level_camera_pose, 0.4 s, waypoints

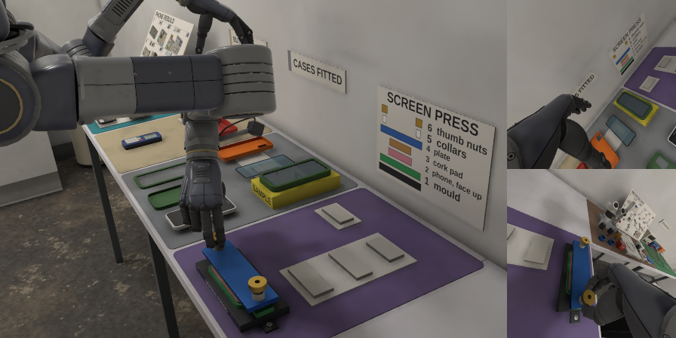R -115 539 838, 0 100 0, -1 0 -100, 24, tips 15 28 125, 24 66 126, 6 66 126, -10 40 66, -21 39 59. L -95 298 1211, 0 100 -1, -99 0 -14, 96, tips 15 12 123, 21 -106 124, 4 -106 125, -13 -107 122, -28 -104 102. Base. Camera 610, -4 44 90, 100 9 0
R471635460500600500499500400024t500500500i500500500m500500500r500500500l500500500 L476574553500600499401500486096t500500500i500500500m500500500r500500500l500500500 B500500500

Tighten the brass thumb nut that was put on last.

R471635460500600500496500400006t501515496i499491497m500492496r500500498l500500498
